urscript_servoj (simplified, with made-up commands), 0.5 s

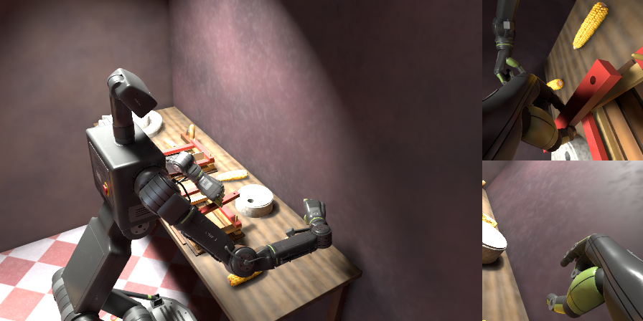R joints 37 37 -15 60 116 -65 -87, 606 -271 179, 42 54 -73, 34 65 68, 30, tips 15 16 124, 15 78 126, 6 43 74, -10 41 66, -22 39 60. L joints 32 19 -61 133 18 -85 -12, 350 -33 162, 49 9 -86, -18 98 0, 12, tips 15 -27 124, 15 -63 125, 7 -45 62, -10 -43 56, -22 -42 51. Torso joints 446. Base. Camera -307 -1127 1175, 48 69 -53, 84 -54 5
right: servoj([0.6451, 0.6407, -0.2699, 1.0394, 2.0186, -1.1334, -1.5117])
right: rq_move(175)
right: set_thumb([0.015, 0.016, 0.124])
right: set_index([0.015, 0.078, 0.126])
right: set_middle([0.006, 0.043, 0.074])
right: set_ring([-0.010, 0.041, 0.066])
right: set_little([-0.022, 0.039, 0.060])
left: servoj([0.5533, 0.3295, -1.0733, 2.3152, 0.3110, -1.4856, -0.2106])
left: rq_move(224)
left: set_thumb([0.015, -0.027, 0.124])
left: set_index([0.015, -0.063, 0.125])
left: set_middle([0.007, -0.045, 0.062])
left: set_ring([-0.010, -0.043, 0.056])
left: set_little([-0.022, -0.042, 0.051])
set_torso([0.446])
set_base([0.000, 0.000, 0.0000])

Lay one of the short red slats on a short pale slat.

right: servoj([0.6450, 0.6403, -0.2704, 1.0408, 2.0181, -1.1323, -1.5108])
right: set_index([0.015, 0.079, 0.126])
left: servoj([0.5356, 0.2905, -1.1783, 2.2355, 0.3271, -1.3586, -0.3034])
left: rq_move(255)
left: set_thumb([0.016, -0.041, 0.121])
left: set_index([0.017, -0.051, 0.122])
left: set_little([-0.021, -0.041, 0.051])
